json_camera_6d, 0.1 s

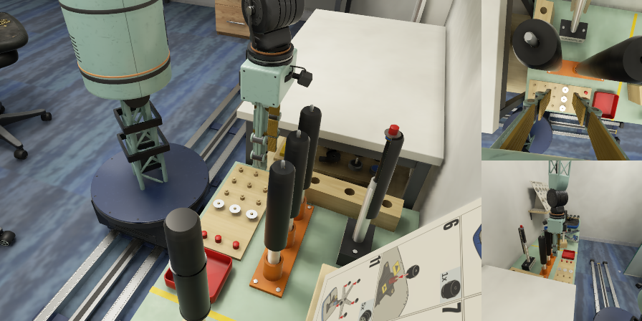R 59 -23 888, 0 75 66, -38 61 -70, 60. Base. Camera 799, 0 -76 -65
{"arm": {"position": [0.059, -0.023, 0.888], "rotation": [0.923, 0.249, -0.292, -0.384, 0.607, -0.696], "gripper": 0.060}, "base": [0.000, 0.000, 0.000]}

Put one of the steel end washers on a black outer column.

{"arm": {"position": [0.042, 0.021, 0.919], "rotation": [0.923, 0.251, -0.290, -0.384, 0.603, -0.699], "gripper": 0.060}, "base": [0.000, 0.000, 0.000]}
